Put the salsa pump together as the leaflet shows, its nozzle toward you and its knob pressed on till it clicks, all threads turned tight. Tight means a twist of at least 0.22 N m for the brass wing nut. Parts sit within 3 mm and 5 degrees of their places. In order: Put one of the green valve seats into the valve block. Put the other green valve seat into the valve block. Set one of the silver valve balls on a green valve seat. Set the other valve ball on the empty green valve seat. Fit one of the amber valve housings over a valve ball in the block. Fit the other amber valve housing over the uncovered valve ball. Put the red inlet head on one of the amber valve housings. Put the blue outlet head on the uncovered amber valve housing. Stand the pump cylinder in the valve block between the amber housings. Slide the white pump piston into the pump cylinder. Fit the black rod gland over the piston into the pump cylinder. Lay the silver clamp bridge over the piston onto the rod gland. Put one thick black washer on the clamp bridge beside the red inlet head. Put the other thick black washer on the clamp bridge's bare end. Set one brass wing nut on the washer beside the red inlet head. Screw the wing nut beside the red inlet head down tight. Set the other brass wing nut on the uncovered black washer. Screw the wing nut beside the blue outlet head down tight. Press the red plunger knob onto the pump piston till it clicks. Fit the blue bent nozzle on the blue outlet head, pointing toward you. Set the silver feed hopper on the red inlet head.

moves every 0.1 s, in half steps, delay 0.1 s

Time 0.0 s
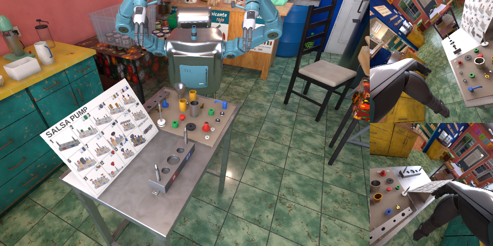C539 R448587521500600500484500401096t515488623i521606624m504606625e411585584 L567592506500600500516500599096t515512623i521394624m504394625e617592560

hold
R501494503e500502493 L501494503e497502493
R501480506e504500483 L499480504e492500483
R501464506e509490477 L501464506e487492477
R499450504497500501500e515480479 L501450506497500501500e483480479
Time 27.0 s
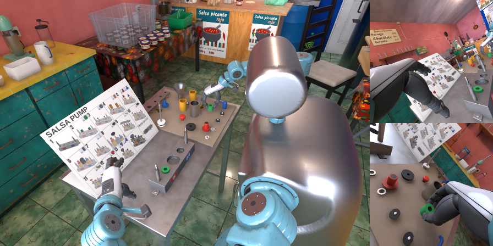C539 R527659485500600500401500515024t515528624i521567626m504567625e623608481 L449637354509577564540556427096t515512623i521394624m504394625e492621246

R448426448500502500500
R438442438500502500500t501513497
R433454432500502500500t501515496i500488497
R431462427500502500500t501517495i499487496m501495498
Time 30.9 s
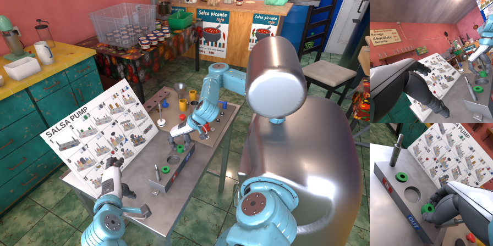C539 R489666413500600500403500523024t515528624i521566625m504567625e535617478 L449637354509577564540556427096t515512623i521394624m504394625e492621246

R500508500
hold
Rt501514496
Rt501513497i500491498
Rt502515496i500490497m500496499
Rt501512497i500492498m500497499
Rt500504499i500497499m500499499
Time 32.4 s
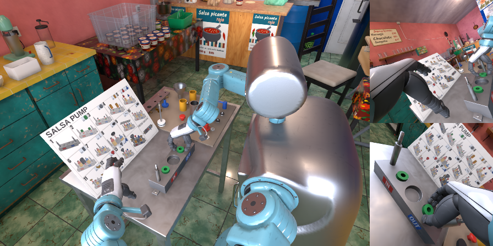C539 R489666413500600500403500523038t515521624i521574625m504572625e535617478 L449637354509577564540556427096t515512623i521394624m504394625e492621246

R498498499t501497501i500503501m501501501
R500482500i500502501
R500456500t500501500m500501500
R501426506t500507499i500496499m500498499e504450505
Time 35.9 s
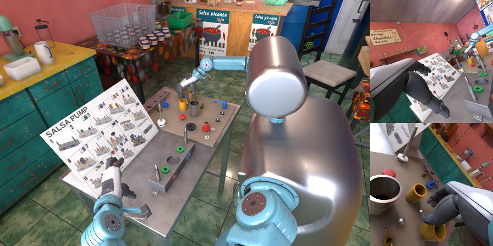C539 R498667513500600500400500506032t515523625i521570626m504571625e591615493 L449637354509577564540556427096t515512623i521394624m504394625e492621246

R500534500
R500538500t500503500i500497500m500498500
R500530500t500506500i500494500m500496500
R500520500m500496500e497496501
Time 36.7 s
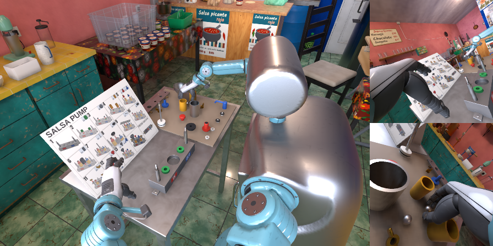C539 R498675512500600500400500506018t515530625i521562626m504565625e590615493 L449637354509577564540556427096t515512623i521394624m504394625e492620246

Rt500500499i500498499m500496500
Rm500495500
Rm500494500
hold
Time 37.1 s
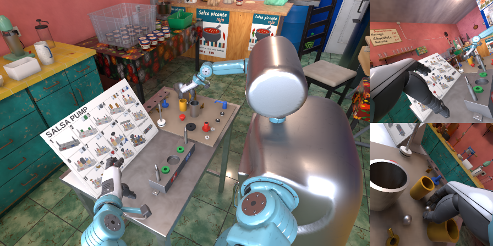C539 R498676512500600500400500506015t515530624i521562626m504559625e590615493 L449637354509577564540556427096t515512623i521394624m504394625e492621246

Rt500499500i500499500m500495500
Rt500503500i500498500m500499499
Rt501508498i499495498m500498498
Rt501512497i499493498m500498498
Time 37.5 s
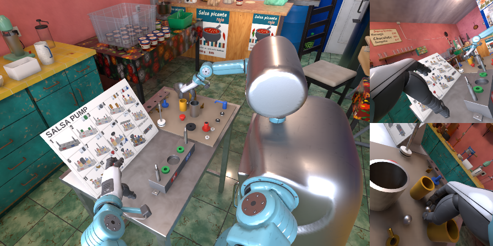C539 R498676512500600500400500506014t515530624i521560625m504557626e590615493 L449637354509577564540556427096t515512623i521394624m504394625e492621246

Ri499494498
Rm500497499
Rt500508498
Rt500506499i500496499m500498500
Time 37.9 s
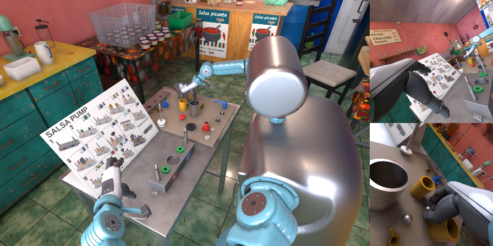C539 R498676512500600500400500506012t515531624i521560625m504557625e590615493 L449637354509577564540556427096t515512623i521394624m504394625e492621246

R499500502
R499498502m500498499
R500480500t500507498
R498456499
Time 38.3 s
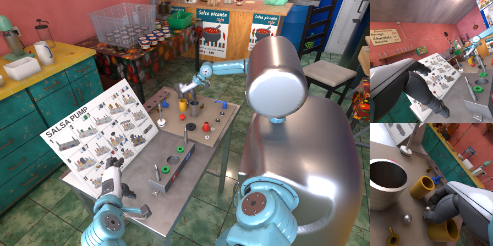C539 R498674513500600500400500506013t515531624i521560625m504557625e590615493 L449637354509577564540556427096t515512623i521394624m504394625e492621246

R497426493
R497404483
R495398468
R491408450
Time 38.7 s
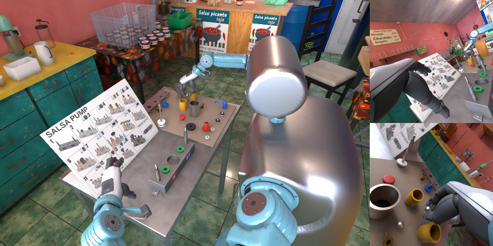C539 R498656509500600500400500506012t515531624i521560625m504557625e592612493 L449637354509577564540556427096t515512623i521394624m504394625e492621246

R485428429
R480448412
R479472399t500507498i500495498
R480492394t500509498i500494498
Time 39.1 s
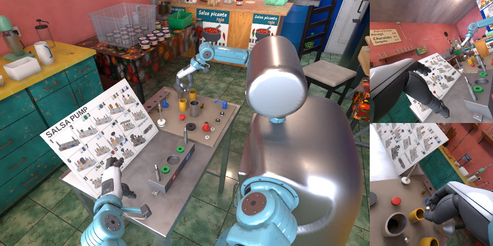C539 R494644491500600501400500506012t515531624i521560625m504557625e589610494 L449637354509577564540556427096t515512623i521394624m504394625e492621246

R478504393m500497499e473496504
R478510393t501510497
R478510393
R478510393
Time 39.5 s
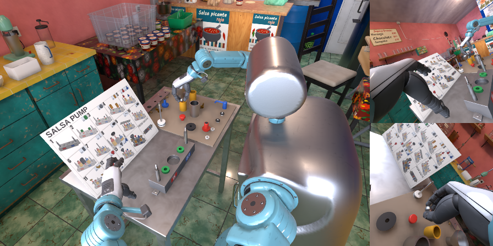C539 R490646469500600501400500506012t515532624i522560625m504557625e581610494 L449637354509577564540556427096t515512623i521394624m504394625e491621246

R480510394
R480510394
R480510392497498501500
R480510392e413496479
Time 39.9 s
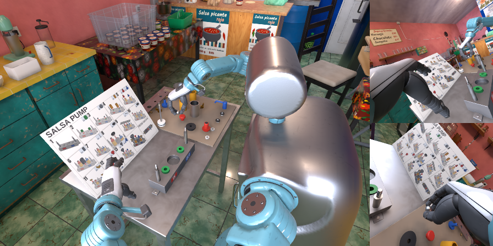C539 R486648446500600500400500506012t515532624i522560625m504557625e565611492 L449637354509577563540556427096t515512623i521394624m504394625e492621246

R478510393
R478510393
R478512393
R480510394
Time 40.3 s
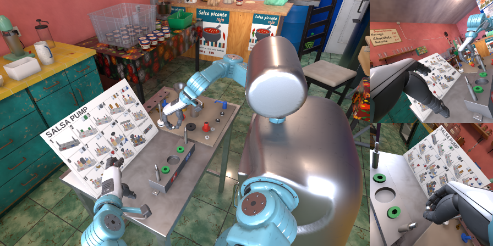C539 R481650423500600500400500506012t515532624i522560625m504557625e544611484 L449638354509577563540556427096t515512623i521394624m504394625e492621246

R480510394e405496433
R480512394e410496426
R480518394e418502422
R481526400
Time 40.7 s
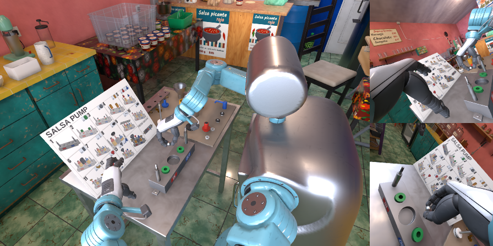C539 R477653401500600500400500506012t515532624i522560625m504557625e525611469 L449638354509577563540556427096t515512623i521394624m504394625e492621246

R484534417
R488542439
R493538468t501507498
R498528489t501505499i499496499
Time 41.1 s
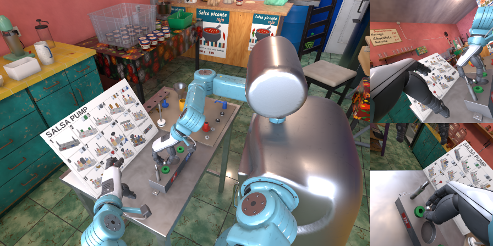C539 R475661387500600500400500506012t515532624i522560625m504557625e517615457 L449638354509577564540556427096t515512623i521394624m504394625e492621246

R500514500
Rm501498499
hold
R500500500
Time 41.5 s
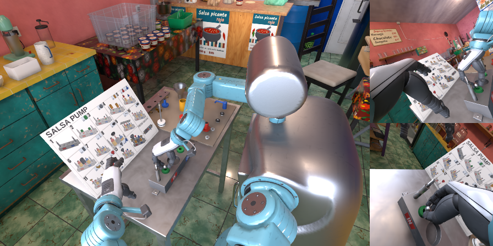C539 R475663387500600500400500505012t515531624i521560625m504557625e517617457 L449637354509577564540556427096t515512623i521394624m504394625e492621246

hold
Rt501507498i500495498
hold
Rt501508498
hold
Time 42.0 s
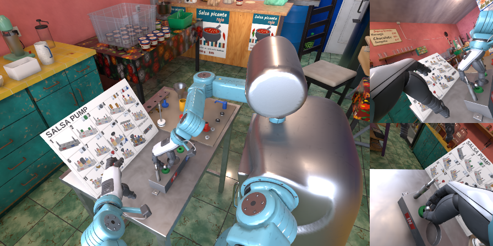C539 R475663387500600499400500505012t515531624i521560625m505557625e517617457 L449637354509577564540556427096t515512623i521394624m504394625e492621246

R500502500
R500504500
R500508500
R499508502
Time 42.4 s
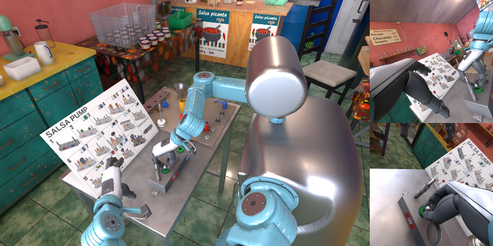C539 R475664387500600500400500505012t515532624i522560625m505557625e517617457 L449637354509577564540556427096t515512623i521394624m504394625e492621246

R500506500
R500504500
hold
hold
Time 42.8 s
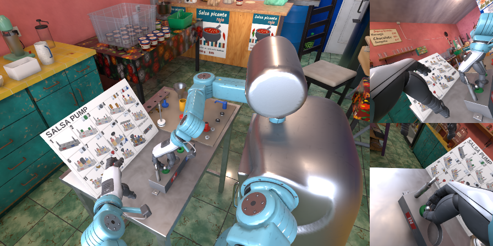C539 R474664387500600500400500505012t515532624i522560625m505557625e517618458 L449637354509577564540556427096t515512623i521394624m504394625e492621246

Rt500504499i500498499m500499499
Rt499500500i500500501m500500501
Rt500499500i500501500m500501500
Rt500498500i500502500m500502500
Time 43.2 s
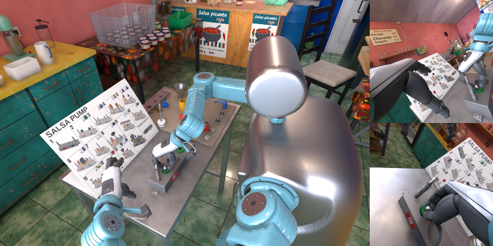C539 R475664387500600500400500505014t515530624i522561626m504557625e517618458 L449637354509577564540556427096t515512623i521394624m504394625e492621246

Rt500498500i500502500m500503500
Rt500497500i500503500m500504500
Rt500496500i500505500m500510500
Rt500498500m500511500
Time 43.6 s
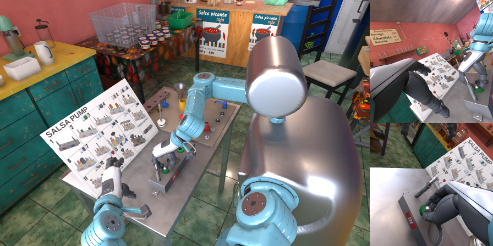C539 R475665387500600500400500505021t515527624i522564625m504562625e517618458 L449637354509577564540556427096t515512623i521394624m504394625e492621246

Rm500510500
Rm500503500
R500486500m500499500
R500464500m500497500
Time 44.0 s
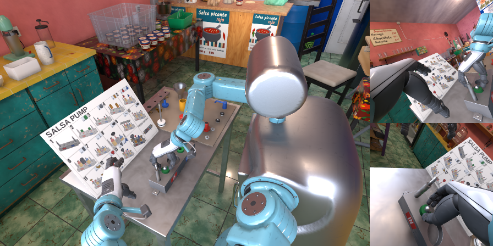C539 R474664387500600499400500506027t515526624i522567625m504570625e517617458 L449637354509577564540556427096t515512623i521394624m504394625e492621246

R503450521500504500500t500497500i499503500m500501500e507464515
R505446559500510500500
R507458592500516500500
R510478606500520500500
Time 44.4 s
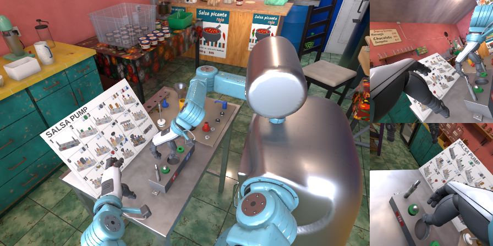C539 R475653398500600499401500512031t515524624i521570625m504570625e522611465 L449637354509577564540556427096t515512623i521394624m504394625e492621246

R511494612500522500500i500501500
R511500614501522498500e571498566
R513500616501520498500e578496563
R514500614500520500500e581498555
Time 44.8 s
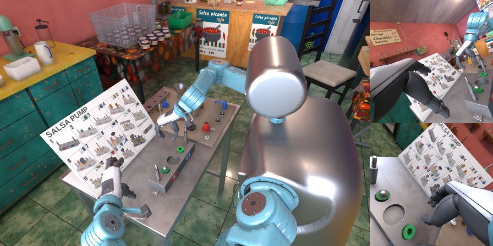C539 R478653422500600499404500527032t515523624i521570625m504571625e537611480 L449637354509577564540556427096t515512623i521394624m504394625e492621246

R518502612500522500500e581500548
R523500612503522499500
R528500611503522499500
R534500610500522500500
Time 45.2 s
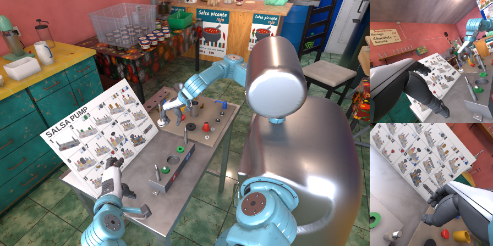C539 R482653446500600500409500542032t515523624i521570625m504571625e555611489 L449637354509577564540556427096t515512623i521394624m504394625e492621246

R538500608500522500500
R542500606500522500500
R545500604501522498500
R551500603501520498500
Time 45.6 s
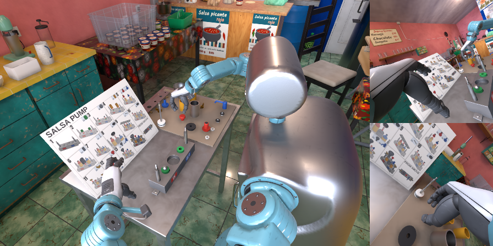C539 R491653469500600499417500556032t515523624i521570625m504571625e574612494 L449637354509577564540556427096t515512623i521394624m504394625e492621246

R554500602500520500500
R554500602502522501500
R553506599502522501500
R553518597501520498500
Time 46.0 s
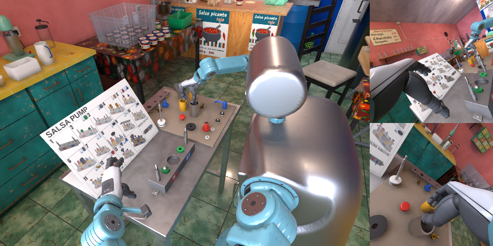C539 R502653490499600500427500568032t515523624i521570625m504571625e591612493 L449637354509577564540556427096t515512623i521394624m504394625e492621246

R544536581501516498500
R530558555500512500500
R515560527
R506546509
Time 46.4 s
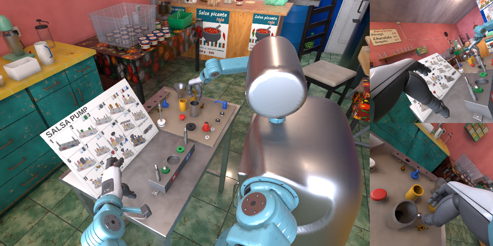C539 R509663503500600499433500575032t515523624i521570625m504571625e599612492 L449637354509577564540556427096t515512623i521394624m504394625e492621246

R502526501
R500510500
hold
hold
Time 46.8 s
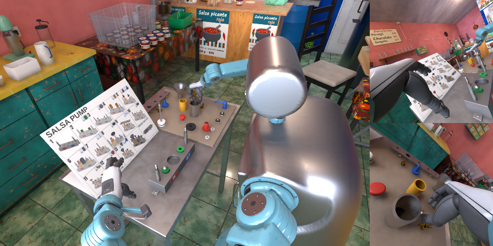C539 R509667503500600500433500575032t515523624i521570625m504571625e599613492 L449637354509577564540556427096t515512623i521394624m504394625e492621246

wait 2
R500512500
R500524500
R501534498
R501538498t501503500i500497500m500498500
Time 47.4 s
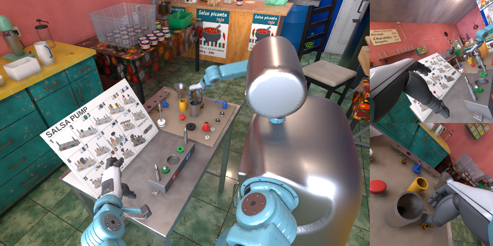C539 R510671503500600500433500574032t515523624i521570625m504571625e599613492 L449637354509577564540556427096t515512623i521394624m504394625e492621246

R500530500t501505500i500495500m500496500
R500520500
Rt500504500i500495500m500496500
Rt500503500i500495500m500496500
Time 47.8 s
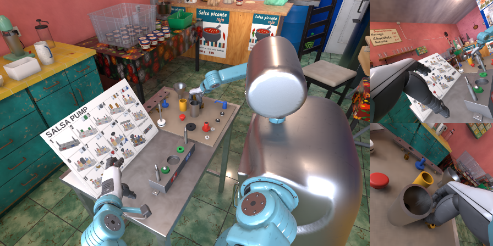C539 R510676503500600500433500575023t515528624i521566625m504567625e598614492 L449637354509577564540556427096t515512623i521394624m504394625e492621246

Rt500503500i500495500m500496500
Rt500503500i500495500m500496500
Rt500504500i500495500m500496500
Ri500494500m500496500
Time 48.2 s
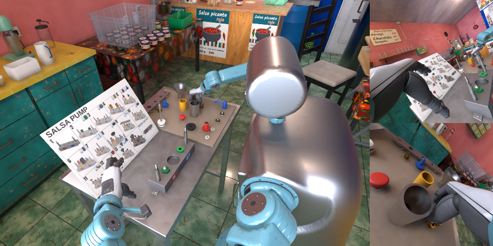C539 R510675503500600500433500574015t515531624i521561626m505562625e598614492 L449637354509577564540556427096t515512623i521394624m504394625e492621246

Rt500499500i500500499m500496500
R500502500t500501500i500497499m499500500
Rt500506498i500496498
Rt501511497i500493498m500500499
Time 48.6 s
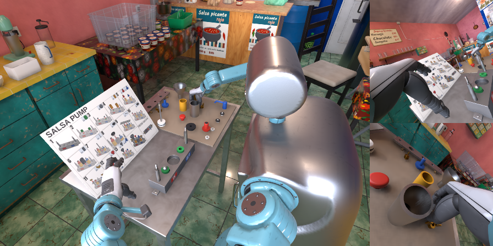C539 R510676503500600500433500574014t515530625i521559625m504560625e598614492 L449637354509577564540556427096t515512623i521394624m504394625e492621246

R500498500t501512497i500493498m500498499
R500480500t501509498i500494499
R498458499
R498430489t501507498i499494498
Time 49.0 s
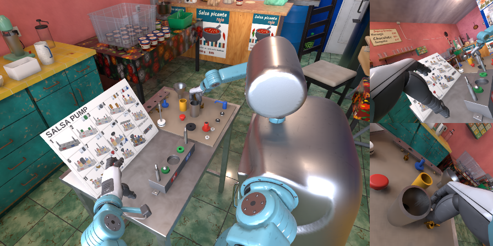C539 R510672503500600500433500575012t515533624i522558626m504561625e599613492 L449637354509577564540556427096t515512623i521394624m504394625e492621246

R494410477500496500500
R489406459500492500500
R485416441500488500500
R481434422501484498500t502509498i499493498e467488509
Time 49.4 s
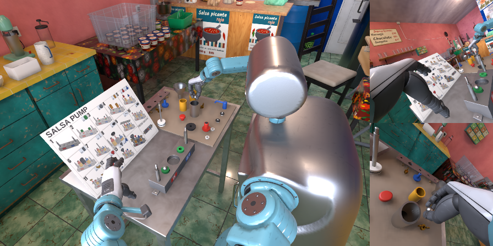C539 R508653495499600500429500571012t515533624i521558626m504560625e597611492 L449637354509577564540556427096t515512623i521394624m504394625e492621246

R479450410501482498500t502510497m501497499e458486508
R476464404500482500500e451488508
R476476401498482499500e444490508
R475482398498480499500i500492497
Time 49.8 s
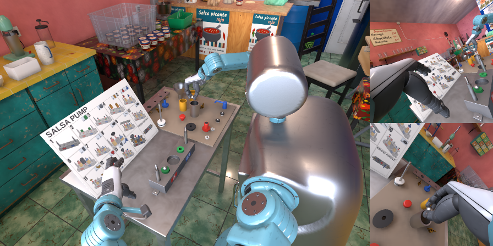C539 R503644475500600500421500561012t516533624i521558626m504560625e587609494 L449637354509577564540556427096t515512623i521394624m504394625e492621246

R475484398500480500500
R476484397500480500500
R476484397498480499500
R475482398498480499500
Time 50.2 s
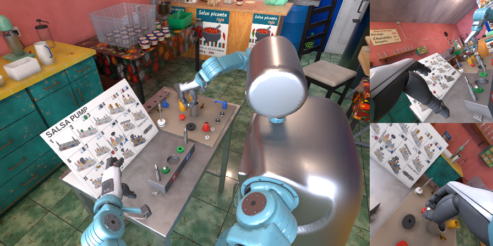C539 R498641453500600501413500549011t516533624i522558625m504560625e569607493 L449637354509577563540556427096t515512623i521394624m504394625e492621246

R475484398498480499500e410480480
R475488398499480502500e409478470
R478496398499480502500e411482464
R478514400500480500500
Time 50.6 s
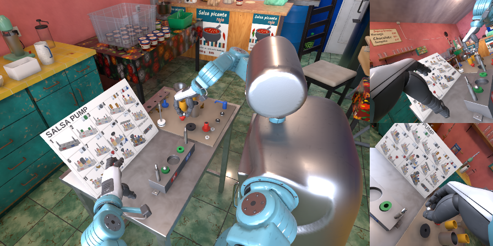C539 R493639431500600500406500535011t516533624i522558625m504560625e550603487 L449637354509577563540556427096t515512623i521394624m504394625e492620246

R478534408500482500500
R480560426498486499500
R487578445497488501500
R494582469
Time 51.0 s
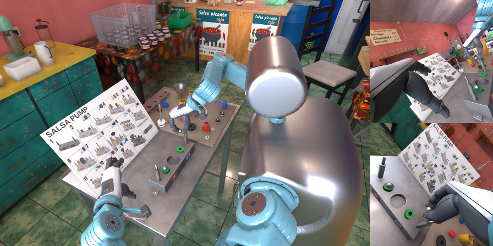C539 R489650415500600500403500525011t516533624i522558625m504560625e535608478 L449637354509577563540556427096t515512623i521394624m504394625e492621246

R497574486
R499552494500498500500e498526499
R500532500e502512501
R499514502
